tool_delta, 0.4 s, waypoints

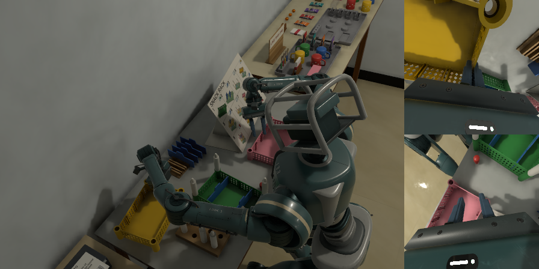R 128 1126 1133, 10 85 -51, -98 1 -19, 34. L -263 1205 918, 24 97 -10, 39 0 92, 3. Base. Camera 1291, -7 70 71, 99 10 0

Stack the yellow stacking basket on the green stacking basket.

R500500500 L467504383488501451497 B500500500
